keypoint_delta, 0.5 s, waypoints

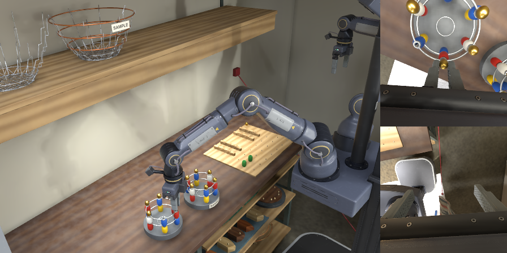R 721 615 1657, 0 100 0, 73 0 69, 110. L -91 870 976, 0 100 0, 32 0 95, 15. Base. Camera 993, -2 48 87, 100 4 0

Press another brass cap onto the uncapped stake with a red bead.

R501500501 L502515501495500485504500514
